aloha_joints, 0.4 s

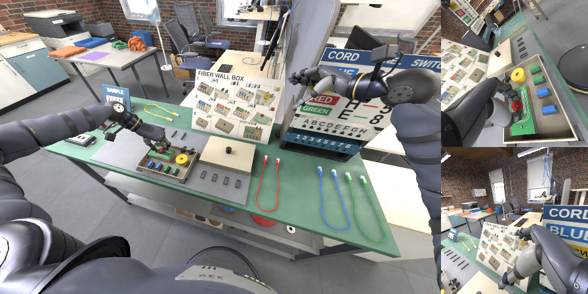R joints 56 44 -31 108 -107 58 -131, 586 -114 333, 12 75 -66, 95 11 30, 96, tips 15 -12 123, 21 106 124, 4 106 125, -13 107 122, -28 104 102. L joints 81 74 -98 89 125 -61 -78, 479 368 56, 1 0 -100, -19 98 0, 18, tips 16 -30 124, 24 -63 125, 6 -63 125, -10 -43 56, -22 -41 51. Torso joints 705. Base. Camera 125 17 563, 64 14 -76, 21 -98 0
[1.422, 1.284, -1.702, 1.554, 2.189, -1.068, -1.365, 0.19, 0.016, -0.030, 0.124, 0.024, -0.063, 0.125, 0.006, -0.063, 0.125, -0.010, -0.043, 0.056, -0.022, -0.041, 0.051, 0.984, 0.768, -0.542, 1.889, -1.873, 1.013, -2.287, 1.00, 0.015, -0.012, 0.123, 0.021, 0.106, 0.124, 0.004, 0.106, 0.125, -0.013, 0.107, 0.122, -0.028, 0.104, 0.102, 0.705, 0.000, 0.000, 0.000]

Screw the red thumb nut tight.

[1.440, 1.005, -1.698, 1.257, 2.149, -1.627, -2.080, 0.04, 0.015, -0.044, 0.120, 0.023, -0.056, 0.123, 0.006, -0.057, 0.123, -0.010, -0.043, 0.055, -0.021, -0.040, 0.051, 0.983, 0.768, -0.541, 1.887, -1.871, 1.013, -2.290, 1.00, 0.015, -0.012, 0.123, 0.021, 0.106, 0.124, 0.004, 0.106, 0.125, -0.013, 0.107, 0.122, -0.028, 0.104, 0.102, 0.704, 0.000, 0.000, 0.000]
